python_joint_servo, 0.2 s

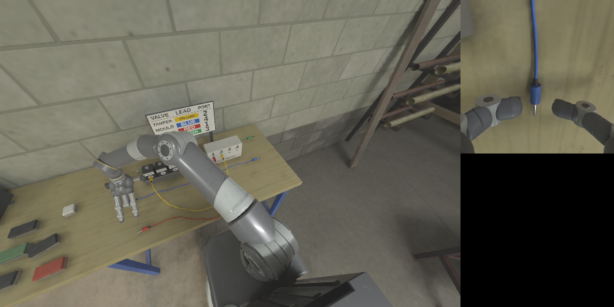R joints -24 67 37 65 -49 67 -141, 548 513 38, -8 12 -99, -100 -2 8, 34, tips 0 -29 158, 30 116 165, 0 28 160, -30 124 157. Torso joints 827. Base. Camera 14 130 833, 62 -23 -75, -34 -94 0
arm.servo_j([-0.420, 1.161, 0.652, 1.130, -0.860, 1.166, -2.453])
arm.gripper.move(0.034)
arm.move_thumb(0.000, -0.029, 0.158)
arm.move_index(0.030, 0.116, 0.165)
arm.move_middle(0.000, 0.028, 0.160)
arm.move_ring(-0.030, 0.124, 0.157)
torso.move(0.827)
base.move(0.000, 0.000, 0.000)

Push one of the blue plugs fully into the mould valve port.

arm.servo_j([-0.427, 1.174, 0.650, 1.120, -0.866, 1.167, -2.471])
arm.gripper.move(0.033)
arm.move_index(0.030, 0.121, 0.159)
